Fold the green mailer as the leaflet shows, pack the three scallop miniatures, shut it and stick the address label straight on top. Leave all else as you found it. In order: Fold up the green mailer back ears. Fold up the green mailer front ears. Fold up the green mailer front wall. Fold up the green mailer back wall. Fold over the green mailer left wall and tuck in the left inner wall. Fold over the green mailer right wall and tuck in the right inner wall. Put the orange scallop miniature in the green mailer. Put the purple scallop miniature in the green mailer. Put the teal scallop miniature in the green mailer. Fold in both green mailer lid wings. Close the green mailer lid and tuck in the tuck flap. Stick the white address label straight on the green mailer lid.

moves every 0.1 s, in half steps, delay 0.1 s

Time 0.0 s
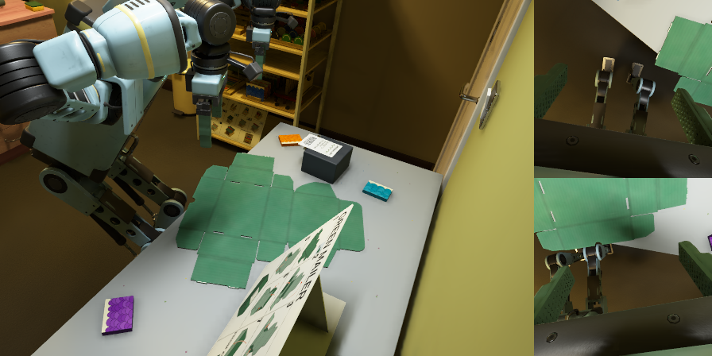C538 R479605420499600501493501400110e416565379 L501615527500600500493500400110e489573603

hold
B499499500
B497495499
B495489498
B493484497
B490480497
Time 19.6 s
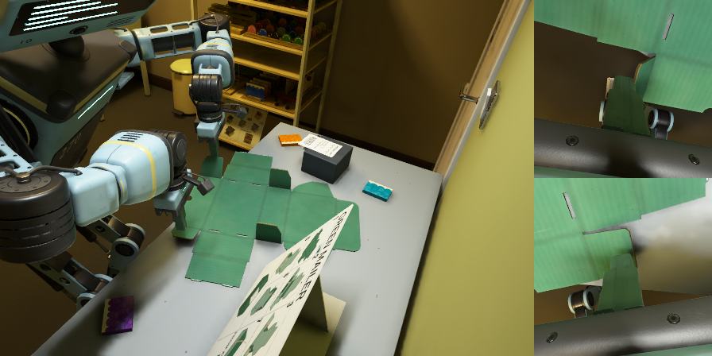C538 R462665410508600498485499401000e431591339 L473663477509600499484501401000e465599556

R508498549510500498500 L492498451491502500500
R507506548514500498500 L491508451487500501500
R509514547516500497500e515512513 L491514453484500503500e508514483
R510524544516500497500e514518511 L493524457484500503500e506518489
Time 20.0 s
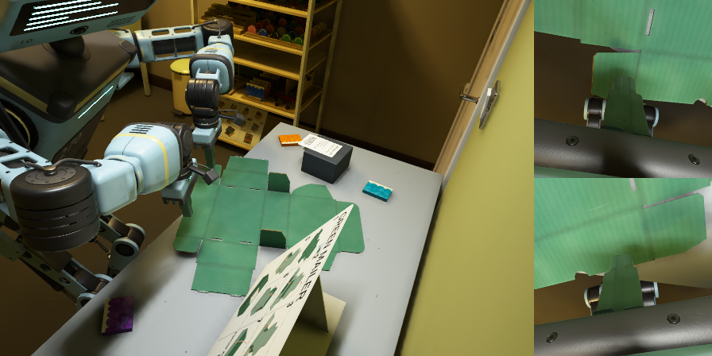C538 R463665421509599505485507401000e437592345 L471663467507599492483493402000e468600549

R508534540514500498500e515526508 L493534461486500502500
R505540529510500498500e513528509 L495540469489500501500
R502540519506500499500e511526508 L497540479494500501500e505522496
R501524511 L498526492496500502500e501516497
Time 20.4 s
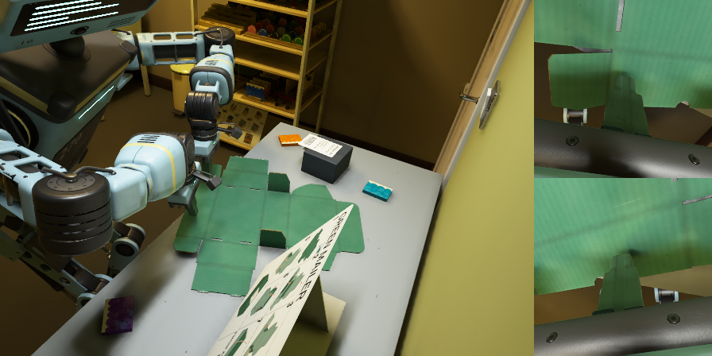C538 R465673428511598514485516402000e440597348 L470671459506598483483484403000e470605546

R501500502 L502500499
R498476486497500499500 L502476514504500498500
R495450469494500501500 L505450529508500498500
R491450451489500501500 L507448548511500499500
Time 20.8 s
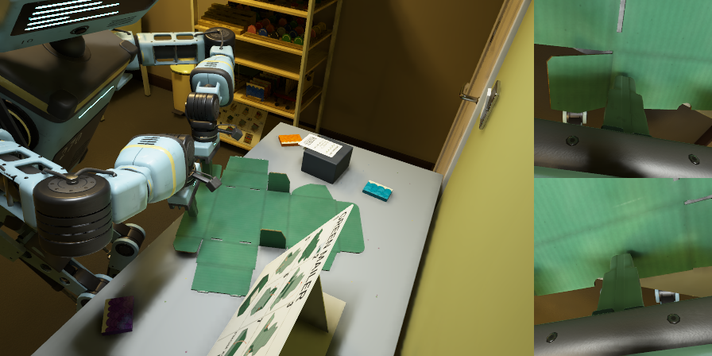C538 R465671427511598514485515402000e440597348 L470669460506598484483485403000e469606546

R489462439487500501500 L511462561513500499500
R490476436492500502500 L513478565
R491486443e456488459 L510486559
R495494465e473496475 L505494535
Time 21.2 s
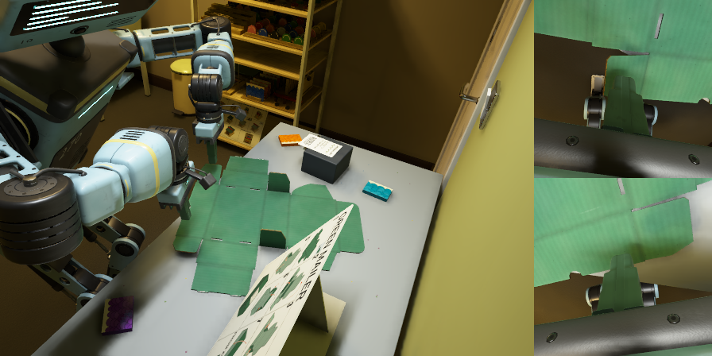C538 R462663414510599507485509402000e432592340 L473661473507599490483491402000e466600555

R499498487e491502491
hold
L500502500
hold
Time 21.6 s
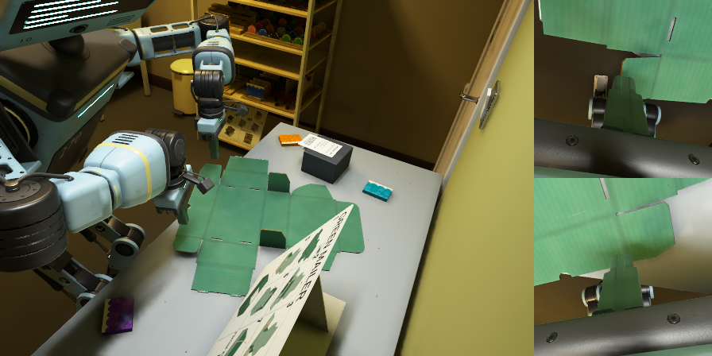C538 R462663411510599507485509402000e429592337 L473661476507599490483491402000e464600559

hold
R502502471496498502500
R505504440494496501500
R505506427494494501500
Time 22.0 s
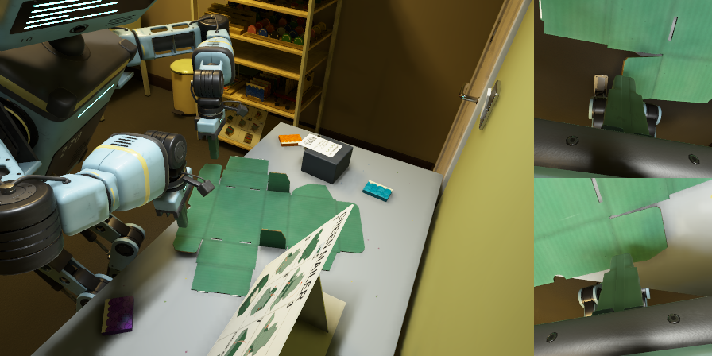C538 R463663407509599505486507401000e428592336 L473661476507599490483491402000e464600559

R504508429494494501500e455504466 L499502503502500499500
R504518438494496501500 L497512521506496499500e496500511
R506530451494496501500 L492524539508490498500e491502518
R504548476494494501500 L494540525510488498500e501510497
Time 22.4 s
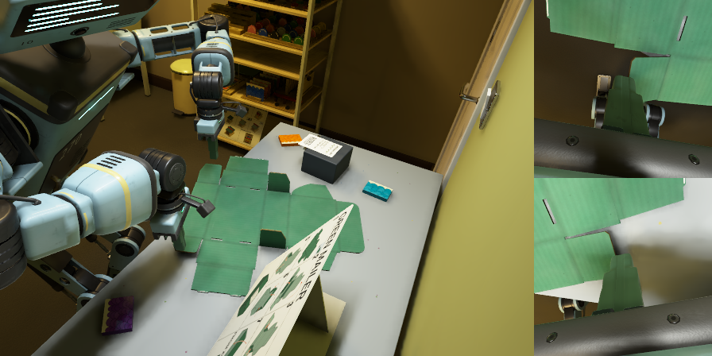C538 R464666393509600502490503401000e419594328 L472663479508599493485494401000e464600560

R502560499 L495556503511490499500
R502542514497498499500 L499538487509494500500
R502514519 L500512480
R501500515
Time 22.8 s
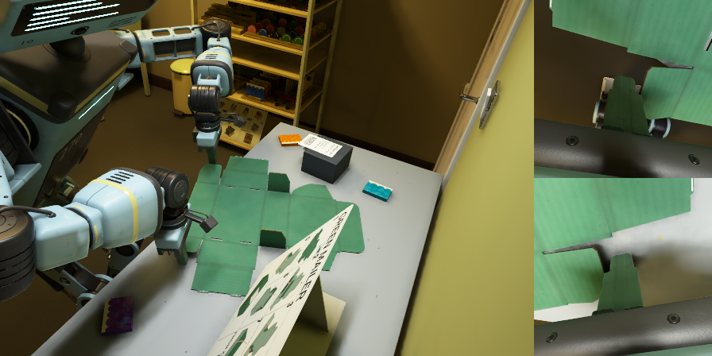C538 R464676393509600499493500400000e421598329 L472671479508600500491501400000e465603557

L498500496
hold
hold
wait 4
R501490506 L500496496
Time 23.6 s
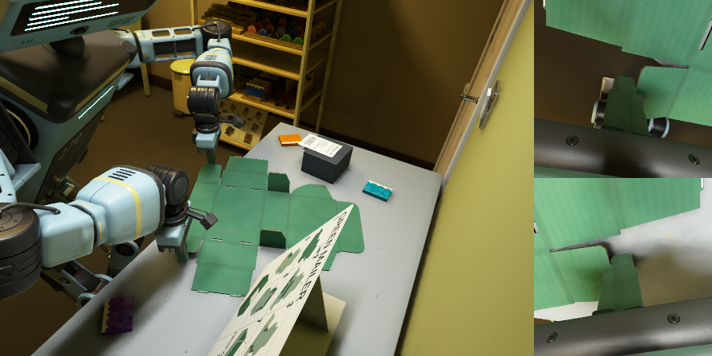C538 R464676394509600499493500400000e422598330 L471671478508600500491501400000e466603555

R501480511 L501492493
R502474514 L499486489
R502472519 L499480485
R503470525 L499476478
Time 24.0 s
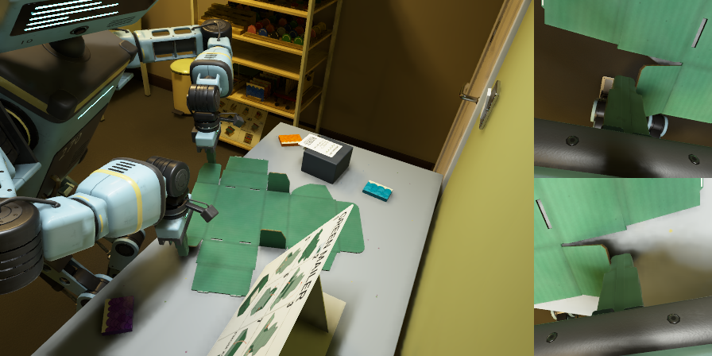C538 R464671396509600499492500400000e423596331 L471669477508600500491501400000e466602554

R503472530 L498474472
R502476537 L497474466
R504478542 L498476459497500499500
R503486545503500501500 L497486455496500500500
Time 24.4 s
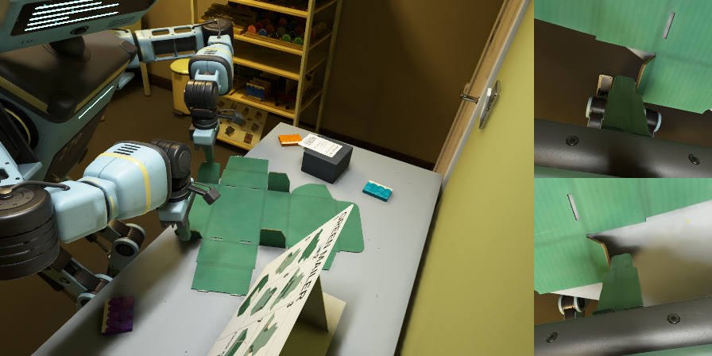C538 R465665403509600499493500400000e427593335 L471663470509600500491501400000e468600549

R504494547509500500500e522494523 L496496453492500502500e507494468
R505506548515500499500e517502517 L495506452487500501500e506504475
R504514547517500499500 L497512451483500501500
R503526545517498499500 L497524455483500501500
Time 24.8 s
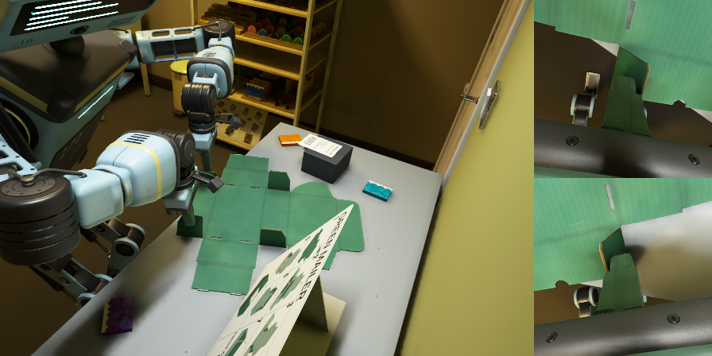C538 R466665413509599506492507401000e432592340 L470663460508599493491494401000e470599542

R503536540514498498500 L497536461485500501500
R503540530511500499500 L497542470489500501500
R502540519 L498540481494500501500
R502526508502500499500 L498524490
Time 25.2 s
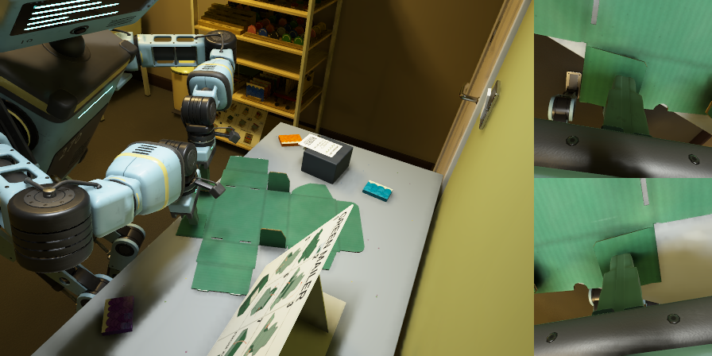C538 R466672421510598516493516402000e435598342 L469671453507598483491484402000e471606539

R500504500 L500504500
R499476487498500501500 L501476513502500499500
R497452470492500502500 L503452530506500499500
R496450453489500501500e473464480 L505450548511500499500
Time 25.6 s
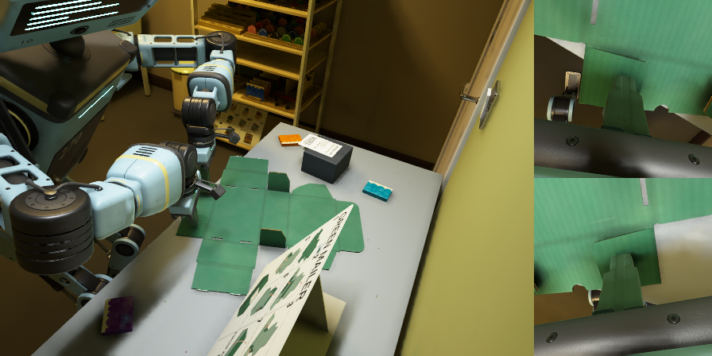C538 R466671419509598515493515401000e435599341 L469669454507598484491484402000e471607539

R494462439489500501500e466472474 L505462562513500499500
R494476435491500500500e456484463 L506476565
R496486440 L505486557504500500500e483484552
R496496464 L502494537e488490532
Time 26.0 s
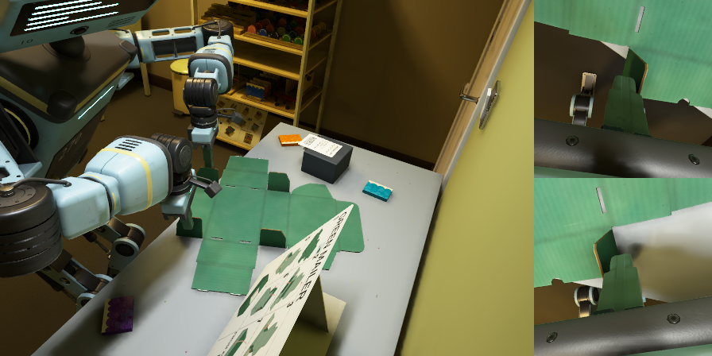C538 R465664407509599508493508401000e428593335 L470662467508599490491491401000e468600548

R501496488500500500500
R499504498
L502500499
hold
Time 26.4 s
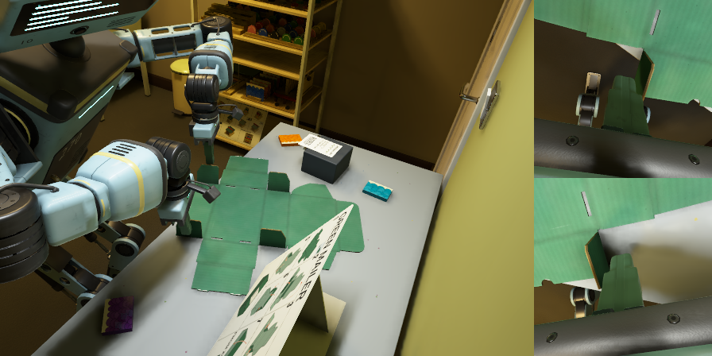C538 R465663403509599508493508401000e424593332 L471661470508599491491492401000e467599552

hold
R486504502501500502500 L503476496495484504500
R469510505503500501500 L507454488491468509500
R463514506503500501500 L521462466494454516500
R465514505503502501500 L534486444498444523540
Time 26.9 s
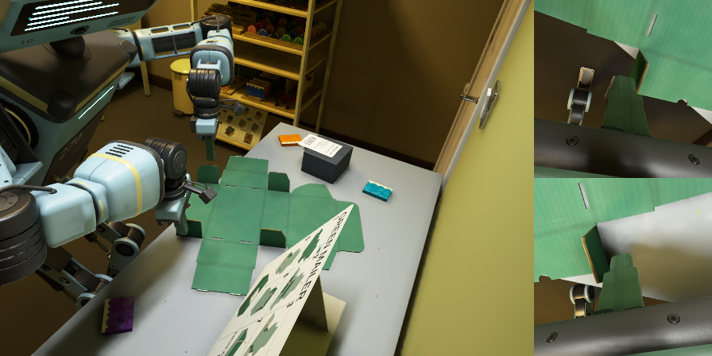C538 R462664404509599509493509401000e423593332 L471656469506599489503488401000e467598552

R465514505504502503500 L541498432498440528540
R467514509504500503500 L544500433495440527540
R475516518503500501500 L542504434491440524540e512510446
R484516527503500501500 L537512434489438523540
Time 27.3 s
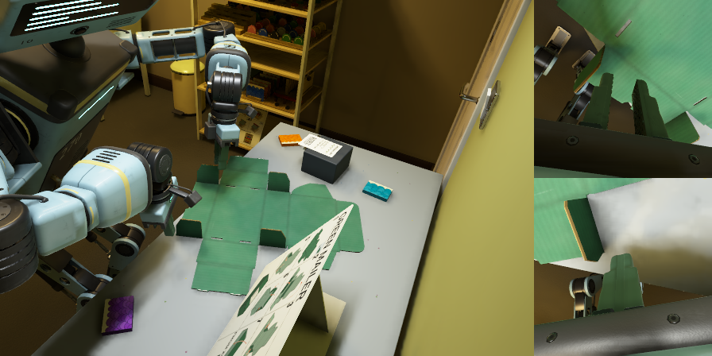C538 R454667405508599511492511401000e421595330 L480654455492599486547491412029e471600540

R496516533504500503500 L535522433486438522540
R502516532 L533530434483440521500
R505508520 L532532436480440518500
L529536440478438515500
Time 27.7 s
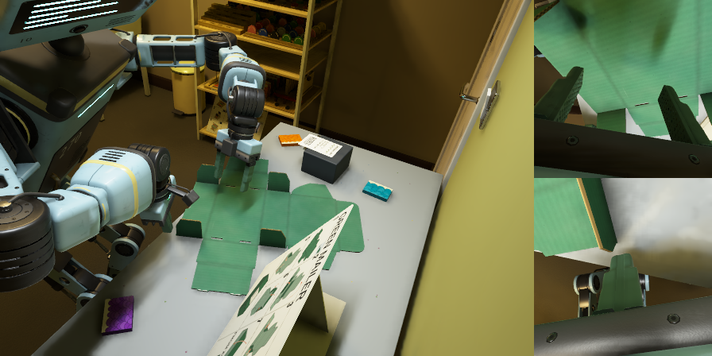C538 R452670412506599512492513401000e426597333 L487658441485594471582496443083e472605531

L517548448477438513500
R500500500 L508562461476444509500
L501564479485466505500e497536512
L499554494494488501500e499524503
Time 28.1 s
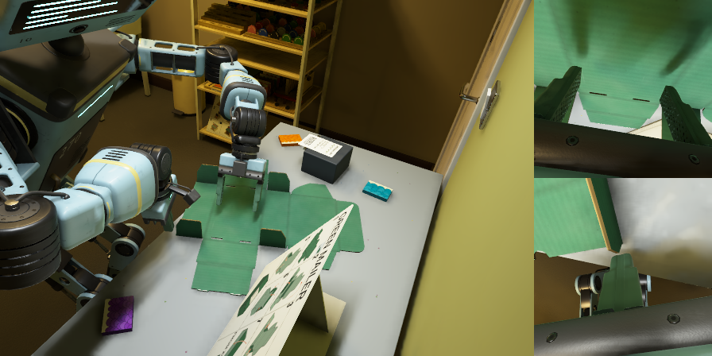C538 R453671413506599513492513401000e427597334 L492668429493586450599500486083e472614531

L499530498
hold
hold
hold
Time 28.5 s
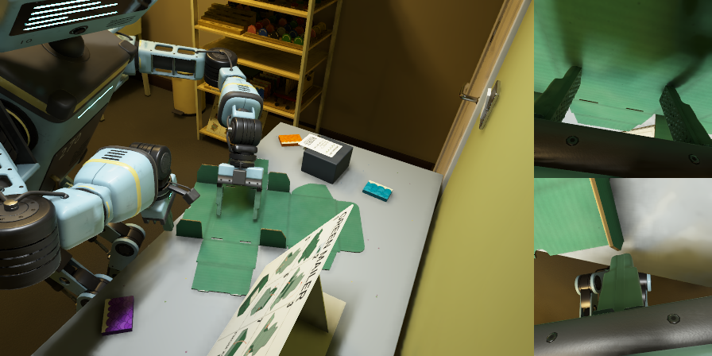C538 R452671413506599512492513401000e427597334 L492672428496584446600500491083e472617531

hold
hold
R503502496
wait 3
R518500496
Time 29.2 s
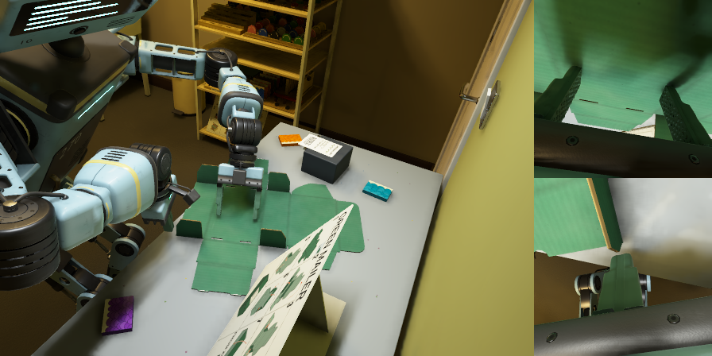C538 R453671413506599512492513401000e427598334 L492672428496584446600500491083e472617531

R532498494
R531484495
R531468496502502499500e500480504 L496526502
R540460497e501474506
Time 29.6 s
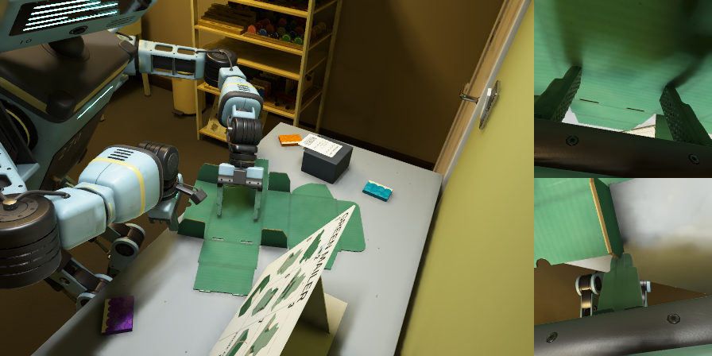C538 R456668412505599513492513401000e427597334 L493672429496584446600500492083e472617531

R550462494
R558470493 L494526501
R565478492
R565492492
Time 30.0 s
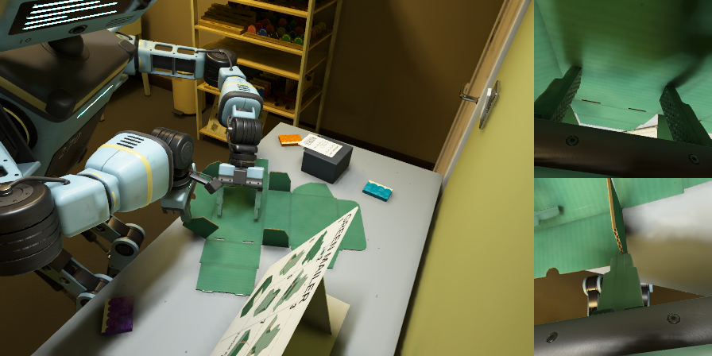C538 R465660411505599513491514401000e428593335 L493672429496584446600500492083e472617532

R563504493499500498500
R555514494
R544520495 L495520503504502500467
R527518496e512504512 L493490512
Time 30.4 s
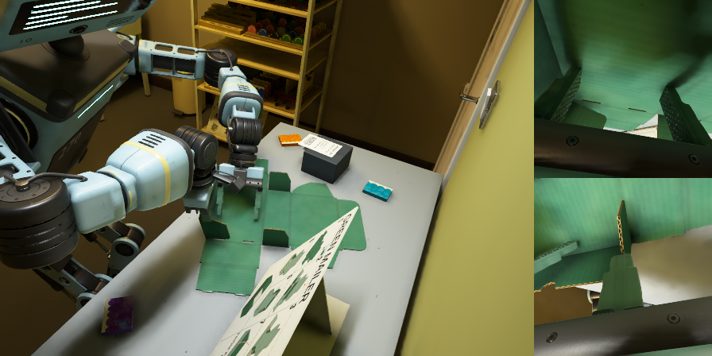C538 R477659411507599513491514401000e431593339 L493672429496584446600500492083e472617532

Re504500505 L490454525503502501460
R503514496 L479412534500502500464
L457402540
L433428536
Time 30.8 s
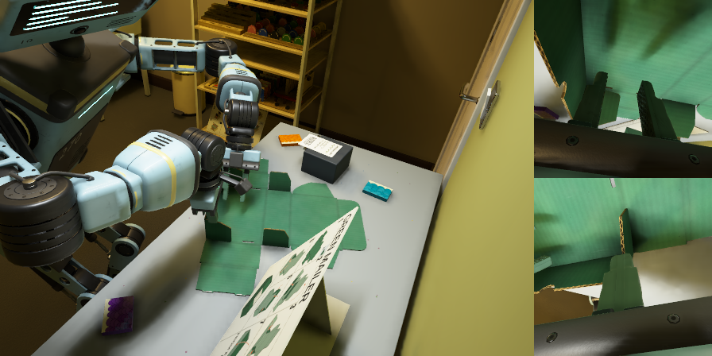C538 R480660411506599514491514401000e433593340 L488660434496585447600500492026e472611537

L422468526
L443516500
L474550477
L491564467e508526470
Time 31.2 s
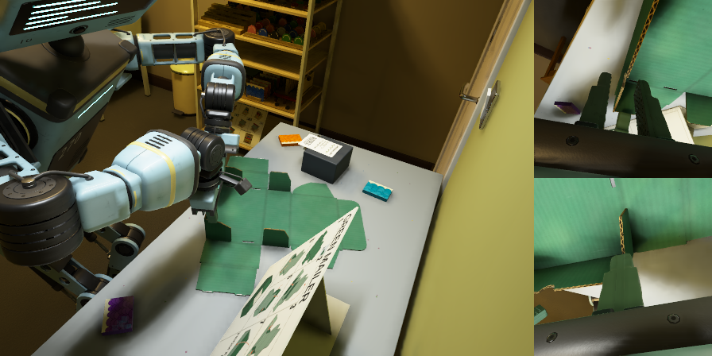C538 R479660411507599514491514401000e433593340 L475656438496585447600500491026e470606544

L497560466500500500488e507524468
L498540477
L499520487500500500482
L497510495
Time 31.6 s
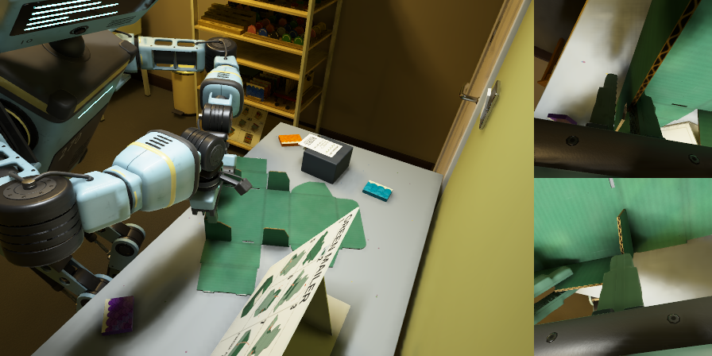C538 R479659410506599513491514401000e433593340 L475666432496585447600499492008e471611538

hold
hold
R503508496 L494510496501506502500
R510486489500508500500 L494518496
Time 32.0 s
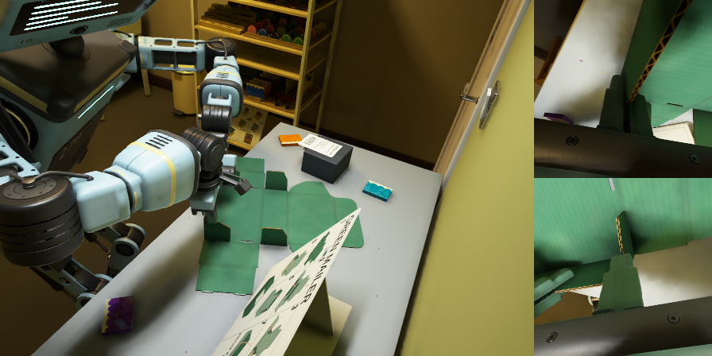C538 R479660410506599513491514401000e433593340 L475666432497585447600499494003e471611538

R522462481499520503540 L494524496
R543462482500540504540
R562482486501560506540e522484527 L496526500
R575498489502568508540e530490537
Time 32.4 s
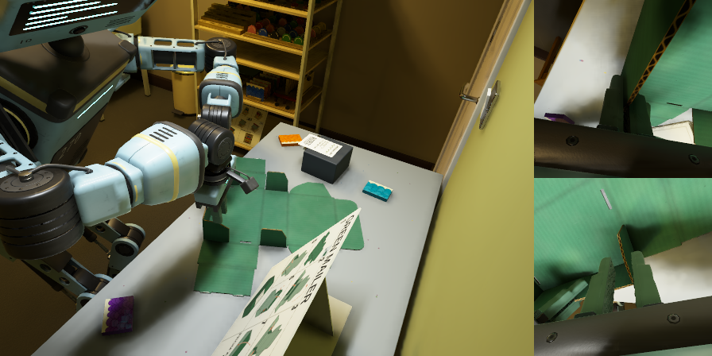C538 R486653407506599512469513406026e433591341 L475666431498585447600498493002e472611537

R577504490503568507535e530498537
R574508492503568507500e531504538
R574508492505568506500e532506540
R574510492505568506500
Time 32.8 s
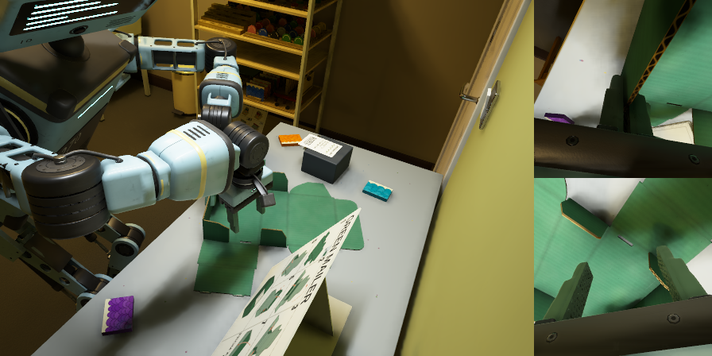C538 R502654406506599510426511434068e439590349 L475666431498585447600499493002e472611537

R571518491507566506500
R557536493506556504500
R538558496504544503500
R516570497502524499500
